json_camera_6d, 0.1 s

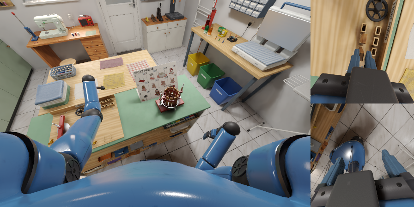R 402 258 735, 0 56 83, 94 29 -20, 94. L -526 -20 867, -32 63 71, -37 -77 51, 16. Base. Camera 1704, 0 -56 -83
{"right": {"position": [0.402, 0.258, 0.735], "rotation": [0.351, -0.776, 0.524, 0.936, 0.292, -0.195], "gripper": 0.094}, "left": {"position": [-0.526, -0.020, 0.867], "rotation": [-0.872, 0.101, -0.478, -0.372, -0.773, 0.514], "gripper": 0.016}, "base": [0.000, 0.000, 0.000]}

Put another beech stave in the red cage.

{"right": {"position": [0.402, 0.258, 0.734], "rotation": [0.351, -0.776, 0.523, 0.936, 0.292, -0.195], "gripper": 0.094}, "left": {"position": [-0.526, -0.020, 0.866], "rotation": [-0.873, 0.101, -0.477, -0.371, -0.774, 0.514], "gripper": 0.000}, "base": [0.000, 0.000, 0.000]}
